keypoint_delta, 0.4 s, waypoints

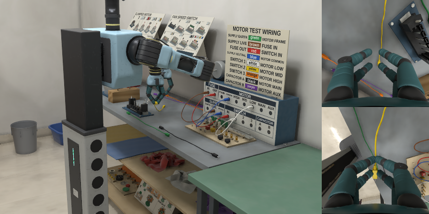R -24 498 1871, 0 100 1, 98 0 22, 0, tips 18 -4 130, 19 5 130, -19 10 131, -19 -12 131. L 23 515 2133, 0 100 0, -98 0 18, 13, tips 18 14 131, 19 -15 131, -19 -14 131, -19 14 131. Base. Camera 1437, 0 27 96, 100 -1 0

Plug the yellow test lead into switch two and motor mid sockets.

R449500445499501499500501497t500523485i500466474m500463473r500538473 L500500500496500501505500499t500501500i500500500m500500500 B500500500
